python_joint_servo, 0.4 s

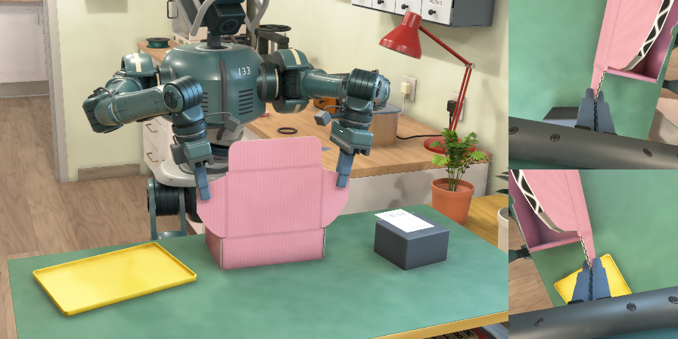R joints 91 20 -68 53 -94 101 -58, 608 -148 178, 2 19 -98, 100 1 2, 2. L joints 95 22 -77 54 -87 98 -56, 604 151 180, 2 -19 -98, -100 0 -2, 2. Torso joints 363. Base. Camera 1960 -426 697, -91 26 -32, 27 96 2
right.servo_j([1.594, 0.351, -1.192, 0.923, -1.636, 1.768, -1.006])
right.gripper.move(0.002)
left.servo_j([1.660, 0.383, -1.340, 0.946, -1.511, 1.713, -0.981])
left.gripper.move(0.002)
torso.move(0.363)
base.move(0.000, 0.000, 0.000)

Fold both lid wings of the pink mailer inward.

right.servo_j([1.557, 0.445, -1.179, 1.152, -1.657, 1.722, -0.579])
right.gripper.move(0.000)
left.servo_j([1.645, 0.478, -1.340, 1.173, -1.540, 1.650, -0.552])
left.gripper.move(0.000)
